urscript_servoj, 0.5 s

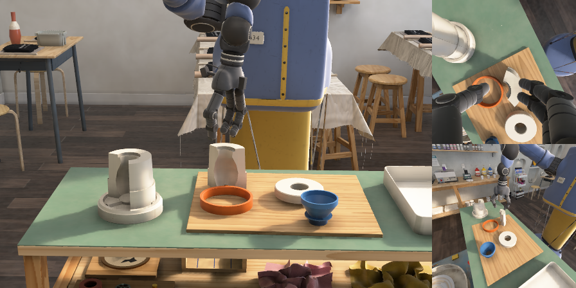R joints 121 24 -117 113 -75 17 20, 696 -96 178, 5 -13 -99, -90 42 -10, 57, tips 0 -41 176, 15 39 178, -15 39 178. Torso joints 655. Camera 2259 98 664, -94 -12 -32, -13 99 1
servoj([2.1033, 0.4127, -2.0348, 1.9777, -1.3037, 0.2891, 0.3537])
rq_move(159)
set_thumb([0.000, -0.041, 0.176])
set_index([0.015, 0.039, 0.178])
set_middle([-0.015, 0.039, 0.178])
set_torso([0.655])

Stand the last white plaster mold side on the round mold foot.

servoj([2.1395, 0.3111, -2.0783, 1.9836, -1.2784, 0.3221, 0.4811])
set_index([0.015, 0.040, 0.178])
set_middle([-0.015, 0.040, 0.178])
set_torso([0.654])
